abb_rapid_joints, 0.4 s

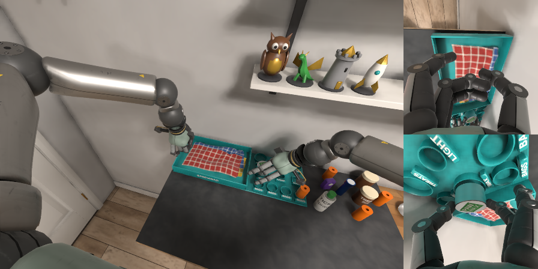R joints 80 41 -96 93 -46 -2 -11, 622 -93 58, 26 46 -85, -87 50 0, 50, tips 0 -35 145, 23 78 145, 0 33 147, -23 77 145. L joints 110 44 -122 110 -60 -9 -28, 578 241 116, 31 0 -95, 95 -1 31, 0, tips 0 22 137, 23 -32 146, 0 20 110, -23 20 110. Torso joints 790. Base. Camera 135 26 651, 69 22 -69, 31 -95 0
T_ROB_R: MoveAbsJ [80.3,40.7,-95.8,92.7,-46.4,-2.2,-11.5], vmax, fine, tool0;
T_ROB_R: g_MoveTo 50.3;
T_ROB_R: Set_thumb [0.0,-35.0,145.0];
T_ROB_R: Set_index [23.0,78.0,145.5];
T_ROB_R: Set_middle [0.0,33.0,146.6];
T_ROB_R: Set_ring [-23.0,77.4,145.1];
T_ROB_L: MoveAbsJ [110.0,44.4,-121.7,109.5,-60.4,-8.6,-27.8], vmax, fine, tool0;
T_ROB_L: g_MoveTo 0.0;
T_ROB_L: Set_thumb [0.0,22.5,136.7];
T_ROB_L: Set_index [23.0,-32.5,146.5];
T_ROB_L: Set_middle [0.0,19.9,110.0];
T_ROB_L: Set_ring [-23.0,20.0,109.9];
Set_torso [790.3];
Set_base [0.0,0.0,0.0];

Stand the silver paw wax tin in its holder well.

T_ROB_R: MoveAbsJ [80.0,40.8,-95.9,92.4,-46.0,-2.2,-11.9], vmax, fine, tool0;
T_ROB_R: g_MoveTo 35.4;
T_ROB_R: Set_thumb [0.0,-23.9,143.0];
T_ROB_R: Set_index [23.0,77.9,145.5];
T_ROB_R: Set_middle [0.0,15.3,142.6];
T_ROB_L: Set_thumb [0.0,23.4,137.3];
T_ROB_L: Set_index [23.0,-33.1,146.5];
T_ROB_L: Set_middle [0.0,19.6,110.1];
T_ROB_L: Set_ring [-23.0,19.8,110.8];
Set_base [0.1,0.0,0.0];
